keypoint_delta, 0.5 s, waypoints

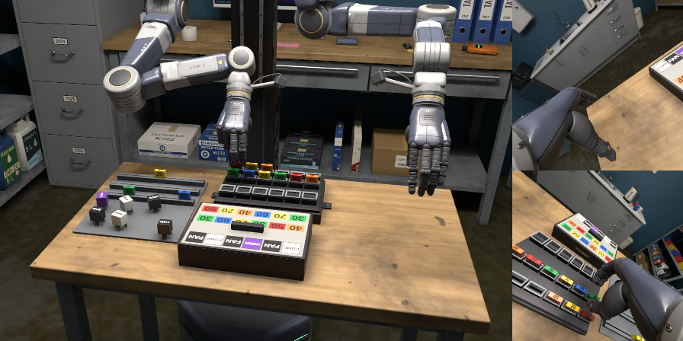R -35 574 1181, 1 100 -3, -17 -3 -99, 33, tips 15 23 124, 24 70 125, 7 70 125, -10 40 61, -22 39 56. L 318 495 935, -1 100 1, 17 0 99, 96, tips 15 12 123, 21 -106 124, 4 -106 125, -13 -107 122, -28 -104 102. Base. Camera 1566, 0 46 89, 100 0 0

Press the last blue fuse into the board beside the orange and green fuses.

R371516443498499512497502503t500500500i500500500r500500504l501500504 L500500500 B500500500
